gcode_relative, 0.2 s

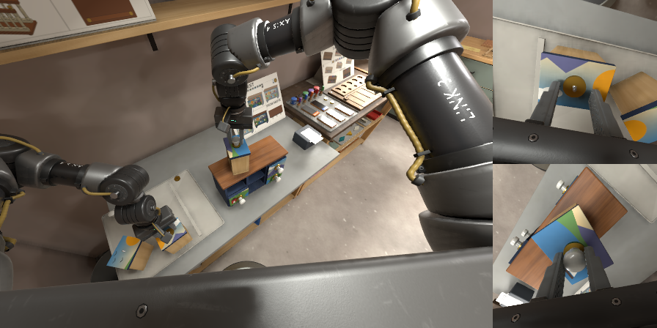R 538 -2 369, 1 0 -100, 11 99 0, 26. L 314 270 152, 0 0 -100, -54 84 0, 40. Base. Camera 123 -6 795, 59 -5 -81, -8 -100 0

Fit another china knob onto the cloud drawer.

T1 G91 G1 X0.1 Y0.3 Z-0.2 A0.5 B-0.1 C-25.0 S0.3
T2 G91 G1 X6.2 Y19.9 Z18.4 A0.0 B-0.1 C12.9 S39.8
